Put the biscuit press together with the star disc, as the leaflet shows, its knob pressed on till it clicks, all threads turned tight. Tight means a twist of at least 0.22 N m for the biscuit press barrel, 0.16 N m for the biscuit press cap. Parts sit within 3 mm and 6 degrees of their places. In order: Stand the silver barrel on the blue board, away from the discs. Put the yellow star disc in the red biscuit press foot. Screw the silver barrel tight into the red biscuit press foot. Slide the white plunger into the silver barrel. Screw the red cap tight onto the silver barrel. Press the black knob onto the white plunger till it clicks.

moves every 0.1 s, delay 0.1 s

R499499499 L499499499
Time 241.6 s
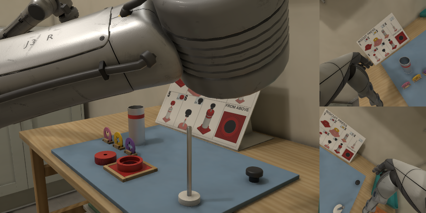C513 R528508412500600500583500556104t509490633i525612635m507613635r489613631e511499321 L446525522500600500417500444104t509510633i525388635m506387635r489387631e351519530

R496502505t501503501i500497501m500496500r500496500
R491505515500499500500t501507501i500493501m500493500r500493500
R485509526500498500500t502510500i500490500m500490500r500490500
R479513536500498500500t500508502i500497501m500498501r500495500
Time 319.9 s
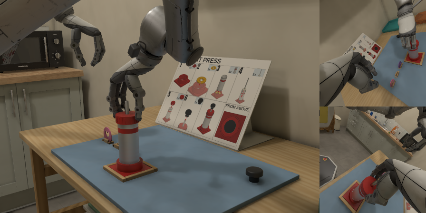C513 R478551450501600499424501565051t513516634i525583636m506583636r489577632e497467357 L444523509500600500400500493014t516465634i525434635m507434635r489434631e336498525

R500500499501487500500i500501500
R500501499500474500500t500501500i500501500m500501499r500502500
R499501499500458500500t500499500i500502500m500502500r500503500
R499500499500448500500t499496500i500505500m500506500r500506500
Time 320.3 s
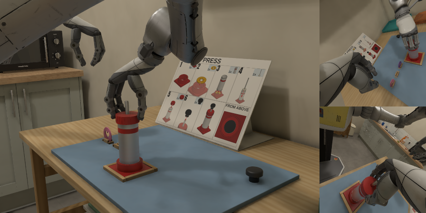C513 R478551450500600500409500540054t513514634i525585636m506585635r489579632e499471361 L444523509500600500400500493014t516465634i525434635m507434635r489434631e336498525

R499500499500445500500t499493500i500508500m500508500r500512500e490520549
R499499498499445500500r500513500
R499498498499445500500t500498500
R500499498499445499500
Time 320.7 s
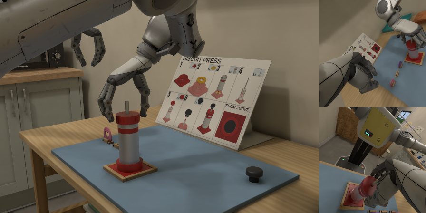C513 R478551450500600501407500462068t512508634i525593636m506592635r489592632e496479379 L444523509500600500400500493014t516465634i525434635m507434635r489434631e336498525

R500500498500445499500e475501538
R499499498499445499500t500501500
R499498498499445499500
R500499499500445499500
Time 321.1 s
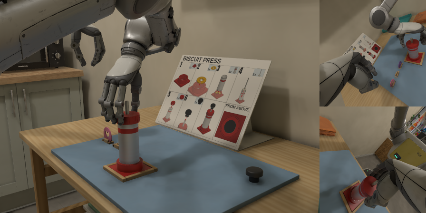C513 R478551450499600501464500407068t512509634i525593636m506593635r489594632e487479393 L444523509500600500400500493014t516465634i525434635m507434635r489434631e336497525

R500499498500445499500i499500500
R500499498500445499500e485479501
R500498499500445499500
R500498499500445499500
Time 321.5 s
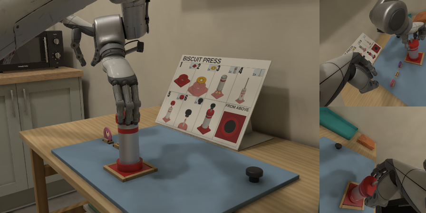C513 R479552450499600500543501410068t512509634i525593636m506593635r489594632e480473395 L445523509500600500400500493014t516465634i525434635m507434635r489434631e336497525

R501498499500445499500
R501498499501445499500e505482475
R500498499501445500500
R499499499500446500500
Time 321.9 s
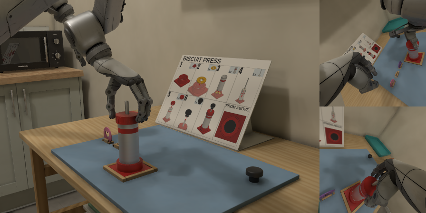C513 R479551450500600499595500470068t512509634i524593636m506593635r489594632e481464387 L444523509500600500400500493014t516465634i525434635m507434635r489434631e336498525

R500499499500446500500
R500499499501446500500e525502456
R499499499501446501500
R499498498501460500500
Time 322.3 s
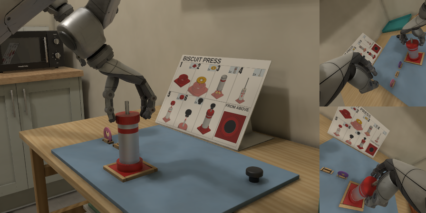C513 R479551450501600499588500548068t512509634i524593636m506593635r489594632e489462370 L445523509500600500400500493014t516465634i525434635m507434635r489434631e336498525

R500499498502481500500
hold
hold
Ri500501500
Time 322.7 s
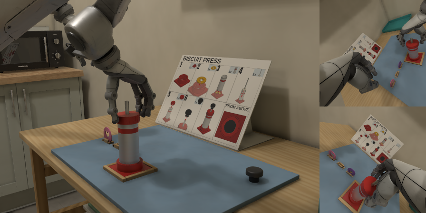C513 R479551450501600500572499570068t512509634i524593636m506593635r489594632e495465361 L444523509500600500400500493014t516465634i525434635m507434635r489434631e336498525

R500499498500502501500t501503500i500497500m500496500r500497500
R500499498500504501500t501507500i500494500m500493500r500493500
R500499498500510500500t502510500i500490500m500490500r500490500
R500500499500517500500t502511500i500489500m500489500r500489500
